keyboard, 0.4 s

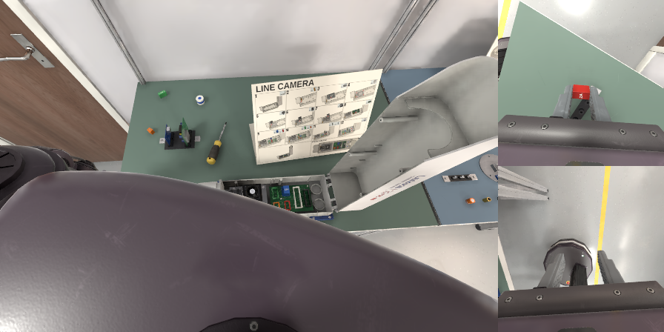R 527 554 -189, 0 100 0, 18 0 -98, 50. L -416 698 189, 0 100 1, -47 0 88, 25. Base. Head 20 66. Camera 1609, 0 91 41, 100 0 0

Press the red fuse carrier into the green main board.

R> d1 L> d89 r45 w25 e3 x9
